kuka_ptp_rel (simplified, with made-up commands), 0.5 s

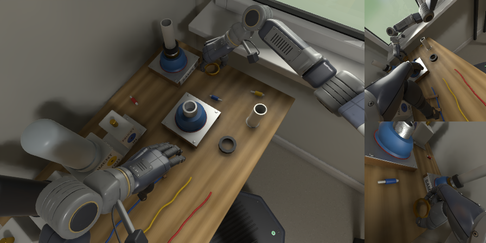R joints 34 56 -52 57 72 -73 -68, 622 -205 33, 14 -4 -99, 35 94 1, 36, tips 15 12 124, 16 80 126, 6 44 67, -10 40 59, -21 40 54. L joints 69 59 -74 125 89 -86 -22, 332 135 151, -4 -3 -100, -29 96 -2, 96, tips 15 19 119, 21 -113 120, 4 -113 121, -12 -114 118, -28 -111 98. Torso joints 593. Base. Camera 226 90 654, 38 -13 -91, -49 -87 -9

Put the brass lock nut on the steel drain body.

R: PTP_REL {A1 0.72, A2 -0.99, A3 -1.34, A4 22.41, A5 -4.85, A6 -6.57, A7 20.91}
R: GRIP(20.7)
R: SET_middle({middle_x -0.1, middle_y 1.0, middle_z -2.6})
R: SET_ring({ring_x -0.9, ring_y 1.6, ring_z -2.0})
R: SET_little({little_x -0.6, little_y 1.3, little_z -2.5})
L: PTP_REL {A1 -0.05, A2 0.01, A3 0.01, A4 -0.10, A5 0.01, A6 -0.01, A7 -0.04}
